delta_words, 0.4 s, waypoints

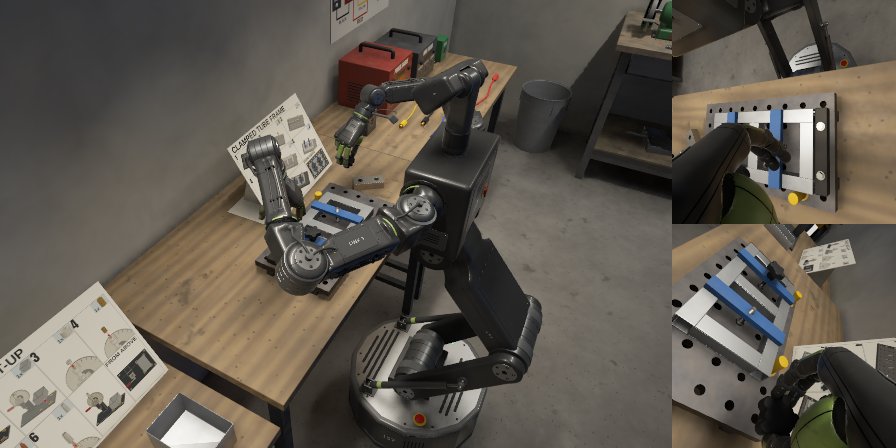R 44 918 1397, -15 99 6, -59 -4 -80, 31, tips 15 23 124, 25 68 125, 6 69 125, -10 43 56, -22 41 51. L -146 822 975, -43 90 11, -89 -40 -20, 64, tips 15 -7 124, 24 -86 126, 6 -86 125, -10 -41 66, -22 -39 60. Base. Camera 1892, 0 65 76, 100 -1 0

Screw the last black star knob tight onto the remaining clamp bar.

R left 27 up 2 near 147 tipnear 2 ccw 25 tipright 8 close 15t503536487i496481494m500481493r500500500l500500500 L near 1 open 1t500500500i500500500m500500500r500500500l500500500 B500500500
